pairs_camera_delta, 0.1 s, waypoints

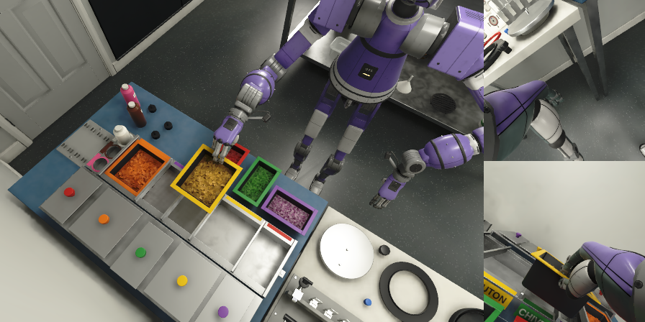R -68 -8 945, -32 79 52, -42 37 -83, 0, tips 17 45 120, 23 57 124, 6 56 124, -10 43 56. L 588 133 1235, 9 24 97, 48 -86 17, 96, tips 15 12 123, 21 -106 124, 4 -106 125, -13 -107 122. Base. Camera 1894, 3 -45 -89

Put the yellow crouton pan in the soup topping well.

R: position x=+30 y=+58 z=-39 rotation rx=+0.1 ry=+0.4 rz=+0.2 thumb thumb_x=+6 thumb_y=+40 thumb_z=-31 index index_x=-5 index_y=-26 index_z=-15 middle middle_x=-2 middle_y=-28 middle_z=-21 ring ring_x=+0 ring_y=+0 ring_z=+0 | L: position x=+0 y=-1 z=+1 rotation rx=+0.0 ry=-0.1 rz=+0.0 | base forward=+0 left=+0 turn_left=+0.0
